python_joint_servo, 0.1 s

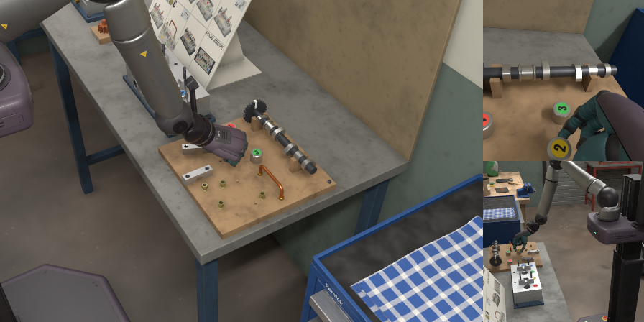R joints 46 62 13 105 -35 -25 34, 531 -208 39, 22 34 -91, 84 -55 0, 13, tips 15 27 124, 15 66 125, 6 44 67, -10 40 59, -21 39 54. Torso joints 853. Base. Camera -12 -1066 971, 41 60 -69, 84 -53 3
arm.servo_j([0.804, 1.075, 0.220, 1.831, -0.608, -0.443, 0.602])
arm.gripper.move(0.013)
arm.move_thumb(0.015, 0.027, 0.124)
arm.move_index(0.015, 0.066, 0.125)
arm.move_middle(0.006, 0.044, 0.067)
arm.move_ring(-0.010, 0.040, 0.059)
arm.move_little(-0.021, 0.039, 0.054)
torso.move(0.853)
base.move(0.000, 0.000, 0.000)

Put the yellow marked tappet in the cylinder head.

arm.servo_j([0.819, 1.033, 0.237, 1.851, -0.622, -0.416, 0.616])
arm.gripper.move(0.000)
arm.move_thumb(0.016, 0.045, 0.119)
arm.move_index(0.018, 0.048, 0.120)
arm.move_middle(0.006, 0.044, 0.065)
arm.move_ring(-0.010, 0.041, 0.057)
arm.move_little(-0.021, 0.040, 0.053)
